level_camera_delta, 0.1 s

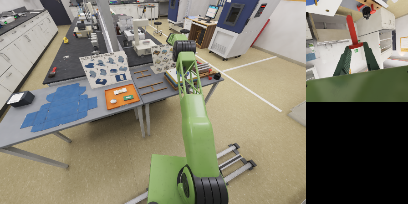R 384 448 1031, 84 42 -36, 37 6 93, 33. Base. Head 5 49. Camera 704, 0 75 66, 100 0 0

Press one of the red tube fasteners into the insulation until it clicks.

R492543507502501490490 B500500500
